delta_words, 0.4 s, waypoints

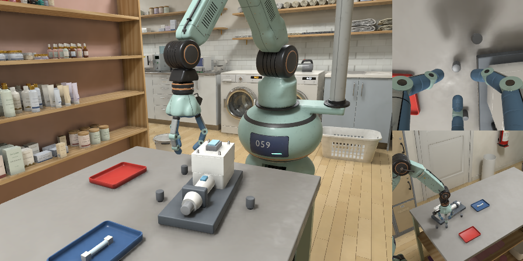R -41 259 805, -1 100 0, 54 0 -84, 47, tips 0 -32 146, 27 15 146, -27 16 146. Base. Camera 1145, -1 26 97, 100 3 0

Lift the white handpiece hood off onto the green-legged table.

R right 41 up 73 near 40 cw 33 tipright 1 open 3t500499500i501501500m499501500 B500500500
